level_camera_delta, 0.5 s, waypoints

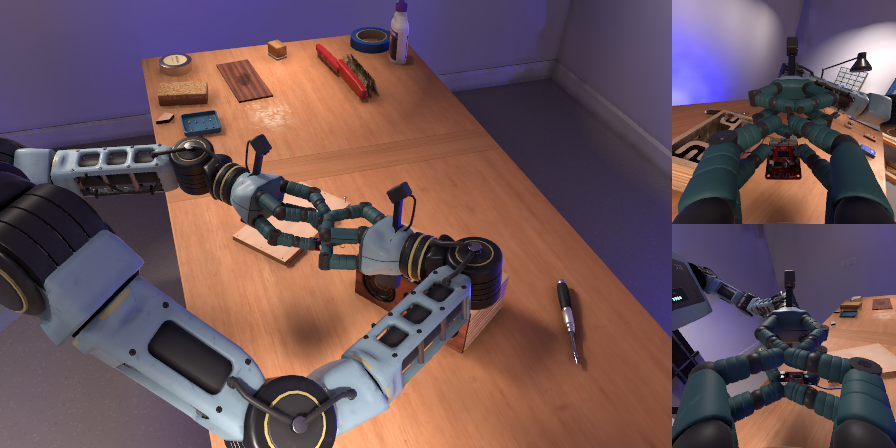R -12 585 700, -85 11 51, 52 24 82, 0, tips 19 -6 109, 19 7 109, -19 7 109, -19 -7 109. L -17 595 714, 84 7 -54, -51 -23 -83, 5, tips 19 11 129, 19 -10 129, -19 -23 132, -19 22 132. Camera 779, 1 64 77, 100 -2 0

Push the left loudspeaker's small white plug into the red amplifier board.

R501500500500500500523t500487500i500513500m500512500r500488500 L500500500500500500499t500500500i500500500m500514496r500486496
